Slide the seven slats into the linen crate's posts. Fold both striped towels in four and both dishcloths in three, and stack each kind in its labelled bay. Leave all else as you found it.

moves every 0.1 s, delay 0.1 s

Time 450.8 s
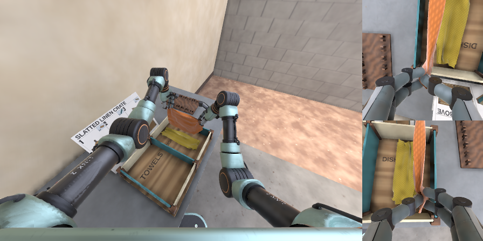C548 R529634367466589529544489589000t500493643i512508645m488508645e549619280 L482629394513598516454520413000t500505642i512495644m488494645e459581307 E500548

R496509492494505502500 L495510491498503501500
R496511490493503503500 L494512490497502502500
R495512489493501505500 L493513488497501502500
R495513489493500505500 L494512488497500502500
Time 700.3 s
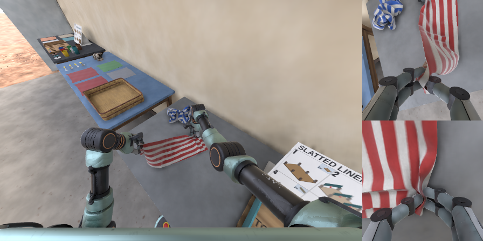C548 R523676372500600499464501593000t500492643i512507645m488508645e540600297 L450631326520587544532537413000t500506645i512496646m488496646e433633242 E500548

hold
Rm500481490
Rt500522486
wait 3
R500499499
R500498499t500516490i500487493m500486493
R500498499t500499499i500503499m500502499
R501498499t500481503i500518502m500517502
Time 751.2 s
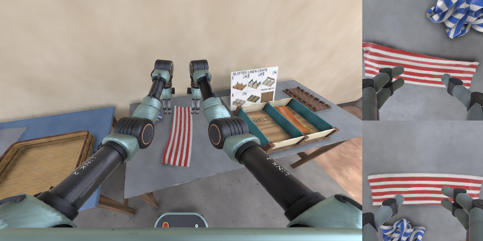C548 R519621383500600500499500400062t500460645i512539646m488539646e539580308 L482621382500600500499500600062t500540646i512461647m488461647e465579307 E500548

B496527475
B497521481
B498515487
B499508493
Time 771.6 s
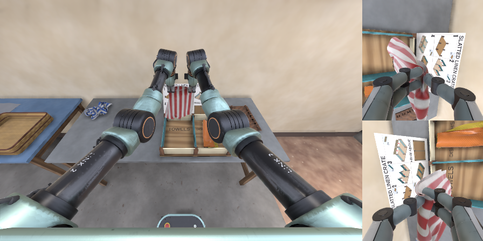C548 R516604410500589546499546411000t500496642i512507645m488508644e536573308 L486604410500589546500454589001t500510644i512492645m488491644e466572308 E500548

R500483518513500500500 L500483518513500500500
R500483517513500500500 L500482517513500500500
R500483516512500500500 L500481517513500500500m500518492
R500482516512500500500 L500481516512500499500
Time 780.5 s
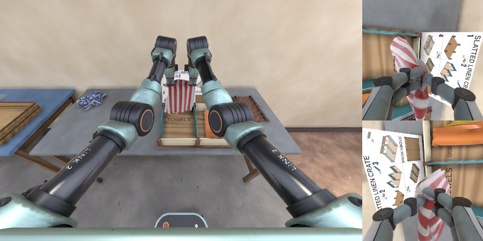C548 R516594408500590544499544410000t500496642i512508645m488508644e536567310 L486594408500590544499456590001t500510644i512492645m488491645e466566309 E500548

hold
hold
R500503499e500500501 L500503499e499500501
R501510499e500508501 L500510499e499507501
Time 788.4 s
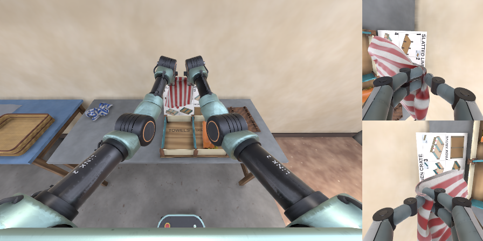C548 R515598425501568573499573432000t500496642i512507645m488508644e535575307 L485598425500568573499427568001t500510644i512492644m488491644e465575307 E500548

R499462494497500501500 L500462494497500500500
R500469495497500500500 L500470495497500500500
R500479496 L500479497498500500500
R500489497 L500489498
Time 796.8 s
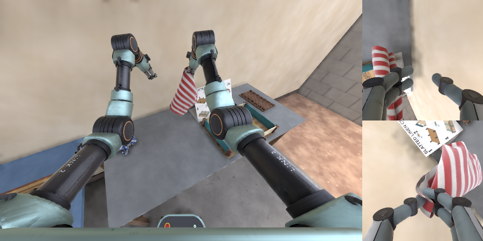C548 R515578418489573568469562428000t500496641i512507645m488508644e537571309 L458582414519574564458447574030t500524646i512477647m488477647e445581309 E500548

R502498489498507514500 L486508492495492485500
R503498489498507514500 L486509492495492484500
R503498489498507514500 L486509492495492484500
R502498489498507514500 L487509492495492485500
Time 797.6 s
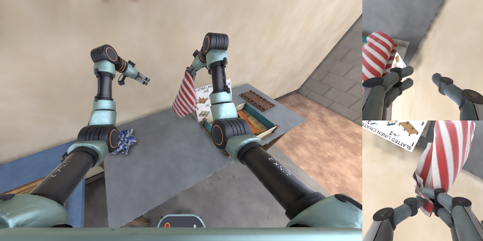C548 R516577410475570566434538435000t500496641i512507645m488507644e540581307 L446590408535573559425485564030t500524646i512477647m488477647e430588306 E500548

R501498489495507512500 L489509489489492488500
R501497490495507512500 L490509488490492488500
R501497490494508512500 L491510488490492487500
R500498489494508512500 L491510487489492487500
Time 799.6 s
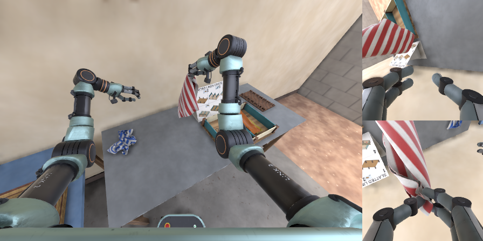C548 R515575395455567559411466470000t500496641i512507645m488507644e545591304 L435608390564568536425566507030t500524646i512477647m488477647e412596295 E500548

R500498491493508508500 L499511491489494493500
R499497489492509511500 L498514488486493491500
R499498489491509511500 L498513488486493491500
R499498489491509510500 L499513488486493491500
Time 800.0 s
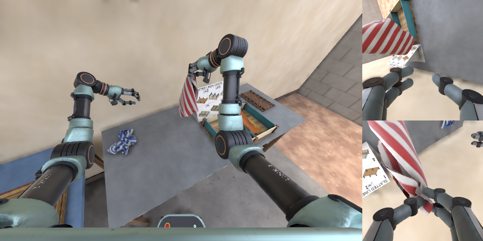C548 R515574392453567558412456481000t500496641i512507645m488507644e545592303 L434612387567567532431572493030t500524646i512477647m488477647e411597294 E500548

R499498489491509511500 L500513488486493490500
R499498489492509511500 L500514488486493490500
R499498490492509511500 L500514489486493491500
R498498490491508511500 L501513489486493491500
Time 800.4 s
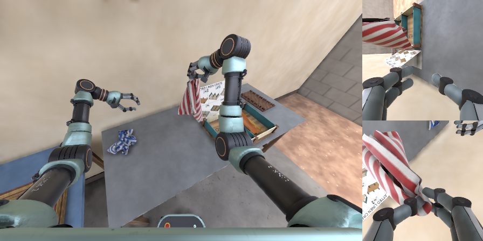C548 R514574389451567555418443497000t500496641i512507645m488507644e545593302 L434617383572564527442577474030t500524646i512477647m488477647e409599292 E500548

R499498490491508511500i500481490 L501513489486493490500
R500498490491509510500 L502512490486493491500
R499499490491509510500 L502512490486493491500
R499498491492509510500 L503511491486493492500
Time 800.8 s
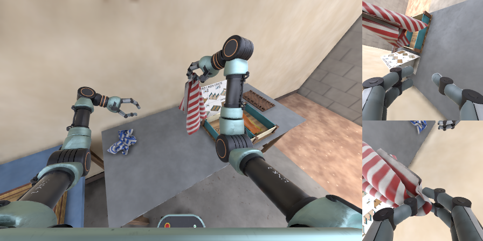C548 R514573384447566553430430517000t500496641i512507645m488507644e546595302 L434623378579557521459576449030t500524646i512477647m488477647e408601289 E500548

R499498491492509509500 L503510492486492492500
R499499491491509509500 L504510492485492493500
R499499491490509508500 L504511491485492493500
R499499491490510508500 L505510492485492493500
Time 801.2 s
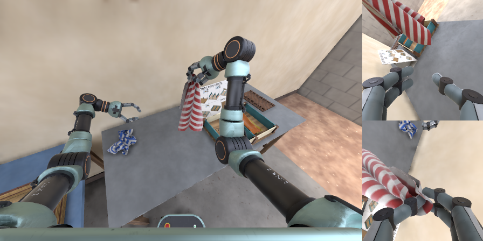C548 R513573381445565552444425535000t500497641i512507645m488507644e545596301 L435628375583552519474567430030t500524646i512477647m488477647e408604287 E500548

R499498491491510508500 L504509492485492494500
R499498491491509508500 L504509492485492494500
R499498491491509508500 L504509492485492493500
R499499492491509508500 L505509492485492493500
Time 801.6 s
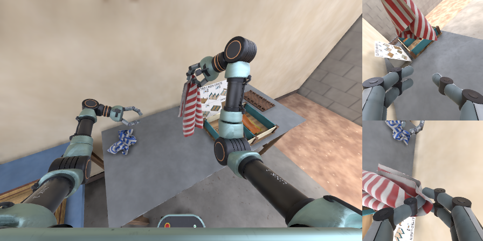C548 R512573378445566551459425552000t500497641i512507645m488506644e544597300 L437633372586548518489551415030t500524646i512477647m488477647e408606285 E500548

R499499492491510508500 L505509492485492494500
R499499492491510508500 L505508493485493494500
R499499492491510508500 L505508493485492493500
R499499493491509508500 L506508493486492494500
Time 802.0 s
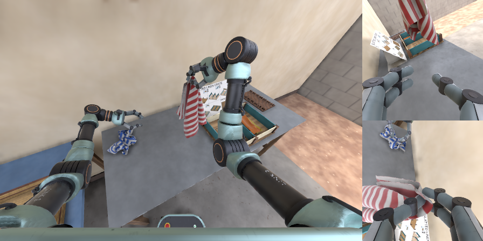C548 R511572375444566550476430567000t500497641i512507645m488506644e543598299 L439637369588544517503531405030t500524646i512477647m488477647e408609282 E500548

R499499493491509508500 L506508493485492494500
R500499493492508507500 L506506495487493494500
R500499494493507506500 L505505495489494495500
R500499495495505504500 L504503496492496496500
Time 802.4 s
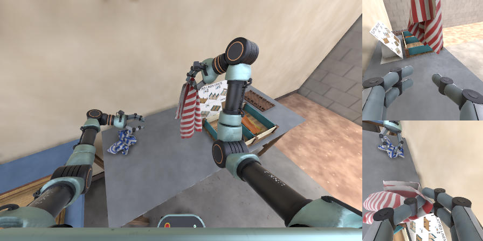C548 R511572373443566549493437578000t500497641i512507645m488506644e543599299 L441640367590539519516509402030t500524646i512477647m488477647e409611279 E500548

R500499496497503503500 L503502497495498498500
R500499498 L502501498498499499500
hold
L500499499
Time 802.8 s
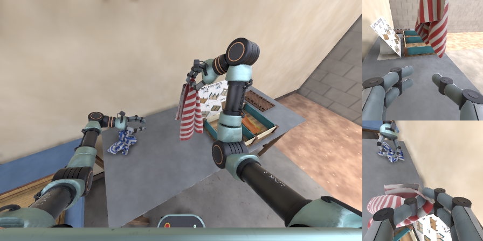C548 R511572371442566548500441581000t500497641i512507645m488506644e543599298 L443641367591537519521500402030t500524646i512477647m488477647e409613278 E500548

L500499499500500500500
hold
hold
hold
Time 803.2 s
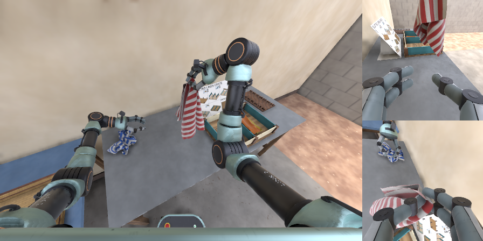C548 R511572372442566548500441581000t500497641i512507645m488506644e543599298 L442641367591537519521500402030t500524646i512477647m488477647e409613278 E500548

hold
hold
L501499499
hold
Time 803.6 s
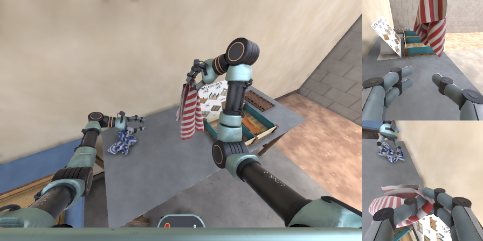C548 R511572372442566548500441581000t500497641i512507645m488506644e543599298 L442641367591537519521500402030t500524646i512477647m488477647e409613278 E500548

hold
hold
hold
hold
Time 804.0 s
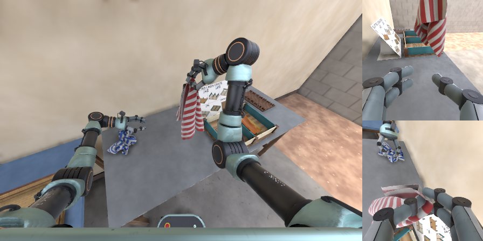C548 R511572372442566548500441581000t500497641i512507645m488506644e543599298 L443641367591537519521500402030t500524646i512477647m488477647e409613278 E500548

hold
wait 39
L508495497500498500500t500497499i500502499m500503499
L517490495500497499500t500494498i500505498m500505498
L527484492501495497500t500498499i500502499m500502499
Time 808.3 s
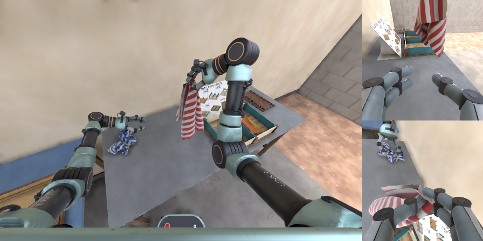C548 R511572372442566548500441581000t500497641i512507645m488506644e543599298 L444640366591537520522500402030t500524646i512477647m488477647e409613277 E500548

L535479490502493496500t500496499i500504499m500503499
L539476488502492496500t500502501i500499501m500499501
L540476488501492496500
L541476489501493496500m500498501
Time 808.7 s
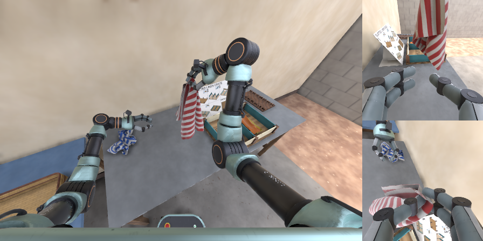C548 R511572372442566548500441581000t500497641i512507645m488506644e543599298 L457633363590533529531501405022t500520644i512481646m488481646e412621267 E500548

L541476489502493496500
L539477489502493496500
L538477489501493496500
L531481491501494497500
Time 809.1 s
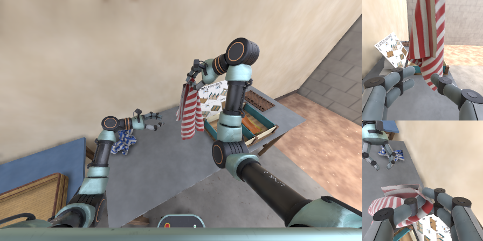C548 R511572372442566548500441581000t500497641i512507645m488506644e543599298 L474623359588528540541501409026t500522645i512479646m488479646e422628259 E500548

L522487493501495498500
L511493496
hold
hold
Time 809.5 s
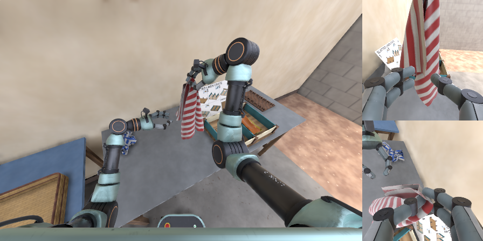C548 R511572372442566548500441581000t500497641i512507645m488506644e542599299 L483617357585525546548500412026t500522645i512479646m488479646e432631256 E500548

hold
hold
hold
hold
hold
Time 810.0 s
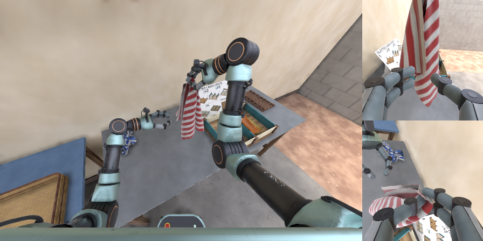C548 R511572372442566548500441581000t500497641i512507645m488506644e543599298 L484617357585525546547500412026t500522645i512479646m488479646e432631256 E500548

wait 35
L504501499
L508502500
L513504501
L516504503
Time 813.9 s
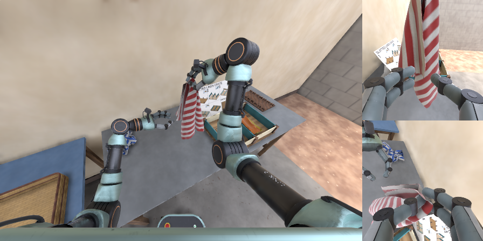C548 R511572372442566548500441581000t500497641i512507645m488506644e543599298 L485617357585525546547500412026t500522645i512479646m488479646e434631256 E500548

L517505504
L517504506
L516505507
L515504507
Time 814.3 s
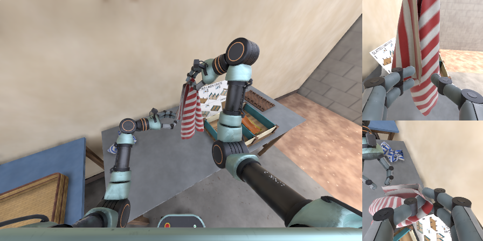C548 R511572372442566548500441581000t500497641i512507645m488506644e543599298 L493620360586524546547500412026t500522645i512479646m488479646e442631257 E500548

L512503505
L509501504
L505501501
hold
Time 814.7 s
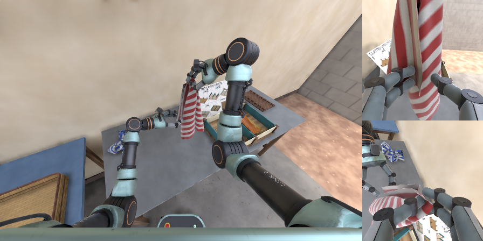C548 R511572372442566548500441581000t500497641i512507645m488506644e542599298 L497621362586524546547500412026t500522645i512479646m488479646e447630259 E500548

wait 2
L500499499
hold
Lt500496500i500504500m500505500
hold
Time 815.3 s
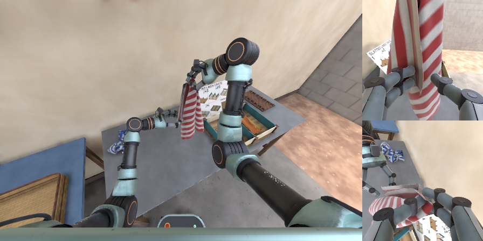C548 R511572372442566548500441581000t500497641i512507645m488506644e543599298 L497621362585525546547500412026t500522645i512479646m488479647e448630259 E500548

Lt500495500i500505500m500505500
Lt500496500i500505500m500505500
Lt500496500i500505500m500505500
Lt500496500i500505500m500505500
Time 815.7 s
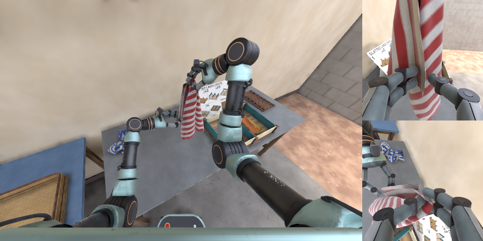C548 R511572372442566548500441581000t500497641i512507645m488506644e543599298 L497621362585525546547500412014t500516645i512485646m488485647e448630259 E500548

Lt500496500i500505500m500505500
Lt500496500i500505500m500505500
Lt500496500i500505500m500505500
Lt500496500i500505500m500505500
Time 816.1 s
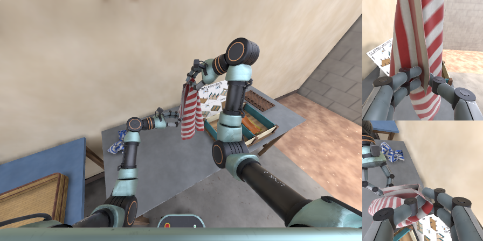C548 R511572372442566548500441581000t500497641i512507645m488506644e543599298 L497621362585525546547500412004t500511645i512491647m488491647e448630259 E500548

Lt500496500i500505500m500505500
Lt500496500i500505500m500505500
Lt500495500i500506500m500506500
Lt500498499i500503499m500503499
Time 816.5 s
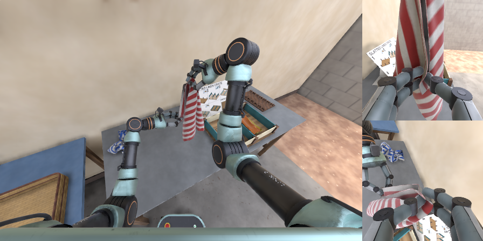C548 R511572372442566548500441581000t500497641i512507645m488506644e543599298 L497621362585525546547500412000t500510646i512494648m488494648e448630259 E500548

Lt500485493i500512494m500513494
Lt500474485i500521488m500522488
Lt500468479i500526484m500527484
Lt500470481i500525486
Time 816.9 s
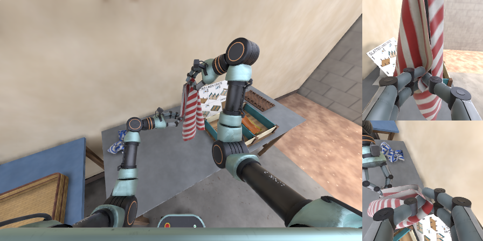C548 R511572372442566548500441581000t500497641i512507645m488506644e543599298 L497621362585525546547500412000t500507645i512497646m488498647e448630259 E500548

Lm500523486
Li500524487
hold
hold
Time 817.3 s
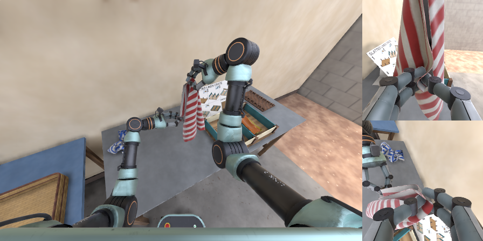C548 R511572372442566548500441581000t500497641i512507645m488506644e543599298 L497621362585525546547500412000t500506645i512497646m488498646e448630259 E500548

hold
hold
hold
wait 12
L494494498
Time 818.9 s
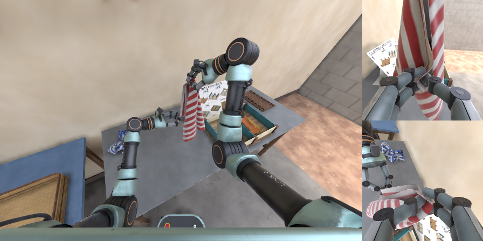C548 R511572372442566548500441581000t500497641i512507645m488506644e543599298 L497621362585525546547500412000t500506645i512497646m488498646e448630259 E500548

L487489497500499500500
L478481496499498501500
L472475494499498502500
L465468493499498502500
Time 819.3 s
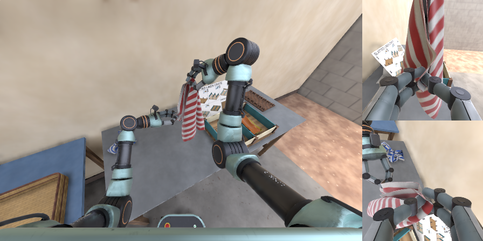C548 R511572372442566548500441581000t500497641i512507645m488506644e543599298 L491616362584526547549500413000t500506645i512497646m488499646e443630260 E500548

L463466493499498502500
L469465495499497502500
L477467498500498503500
L485468500504501506500
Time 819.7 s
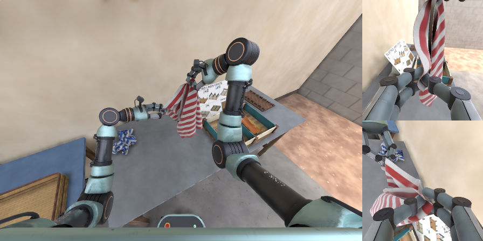C548 R511572372442566548500441581000t500497641i512507645m488506644e543599298 L477602360582530550552500415000t500506645i512497646m488499646e427627263 E500548

L490470501509504509500
L493473502511506511500
L494473502512507512500
L494474502512507512500
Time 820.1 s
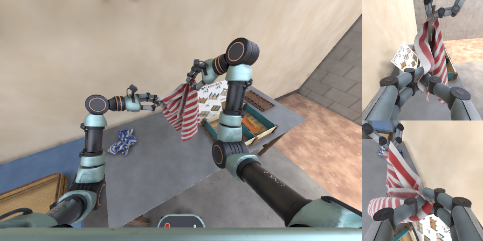C548 R511572372442566548500441581000t500497641i512507645m488506644e543599298 L472590361580535549545518413000t500506645i512497646m488499646e419622270 E500548

L495474502512507511500
L496475502512507511500
L496476501512507512500
L496477501513507512500
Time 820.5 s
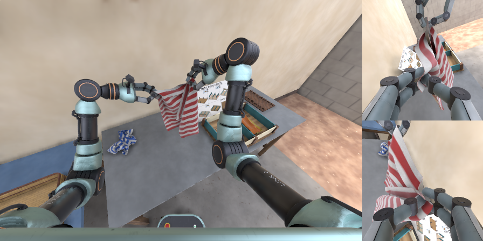C548 R511572372442566548500441581000t500497641i512507645m488506644e543599298 L470581362579539547533537413000t500506645i512498646m488499646e418616280 E500548

L497478501513507512500
L498479500512507512500
L499481500511507511500
L499484500510507510500
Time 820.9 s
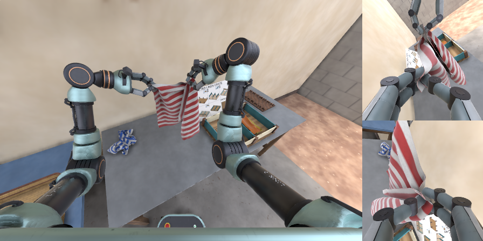C548 R511572372442566548500441581000t500497641i512507645m488506644e543599298 L469572363577544547516557419000t500506645i512498646m488499646e418609287 E500548

L500487499509506509500
L500491499507504506500
L500494499505502504500
L500497498
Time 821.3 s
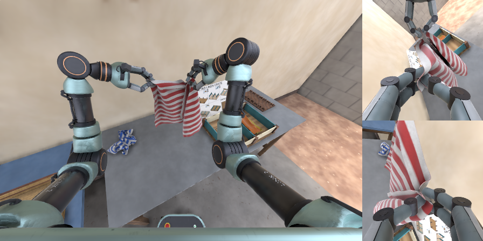C548 R511572372442566548500441581000t500497641i512507645m488506644e543599298 L468567363575548546501568427000t500505645i512498646m488499646e420605292 E500548

hold
hold
hold
hold
